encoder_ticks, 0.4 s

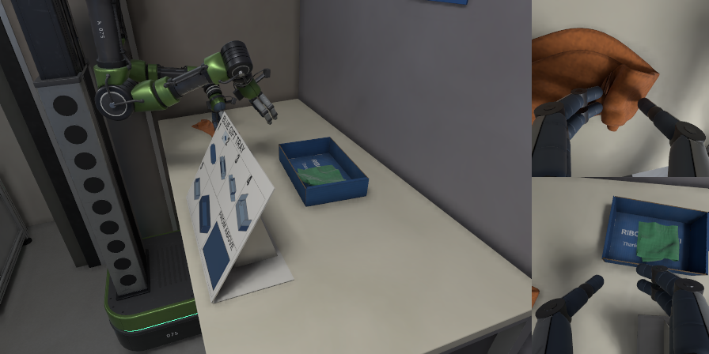R joints 15 -12 123 44 -99 66, 462 -224 201, 50 0 -87, 16 -98 9, 42, tips 0 -30 145, 12 29 147, -12 29 146. L joints -4 -16 98 57 -75 90, 363 75 34, 4 -27 -96, 14 -95 27, 45, tips 0 32 146, 12 -31 146, -12 -31 147. Torso joints 747. Base. Camera 156 -1223 625, 24 81 -53, 95 -30 -4
2214,1909,3449,2547,924,2802,42,0,-30,145,12,29,147,-12,29,146,2003,1863,3158,2695,1195,3070,45,0,32,146,12,-31,146,-12,-31,147,747,0,0,2048

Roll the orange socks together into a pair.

2214,1909,3449,2547,924,2802,43,0,-31,146,12,29,147,-12,30,147,2015,1864,3146,2738,1190,3046,46,0,32,146,12,-31,146,-12,-31,147,747,0,0,2048
